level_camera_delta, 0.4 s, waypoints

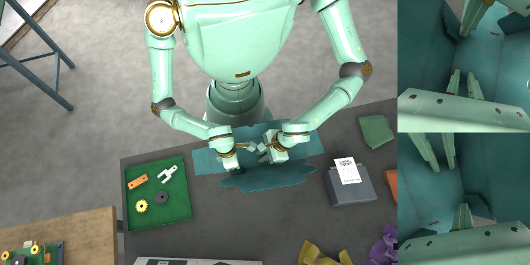R 11 918 263, 21 96 -17, 13 -20 -97, 0. L 108 924 294, -43 90 -7, -13 1 99, 19. Base. Camera 941, -13 91 40, 99 14 0

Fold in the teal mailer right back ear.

R485490520502498489500 L499512502501501499501 B500500500
